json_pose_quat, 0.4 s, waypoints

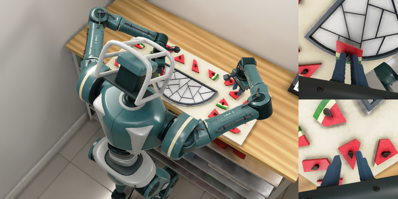R 544 -245 65, -1 1 -100, 48 88 0, 30. L 416 136 78, -1 -1 -100, -81 -58 2, 11. Base. Camera -519 -471 1521, 44 32 -84, 58 -81 0
{"right": {"position": [0.544, -0.245, 0.065], "rotation": [0.004, -0.245, -0.969, -0.003], "gripper": 0.030}, "left": {"position": [0.416, 0.136, 0.078], "rotation": [0.008, 0.889, -0.458, -0.003], "gripper": 0.011}, "base": [0.000, 0.000, 0.000]}

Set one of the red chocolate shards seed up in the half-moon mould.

{"right": {"position": [0.545, -0.245, 0.063], "rotation": [0.002, -0.246, -0.969, -0.003]}, "left": {"position": [0.415, 0.135, 0.078], "rotation": [0.007, 0.886, -0.463, -0.001], "gripper": 0.009}}
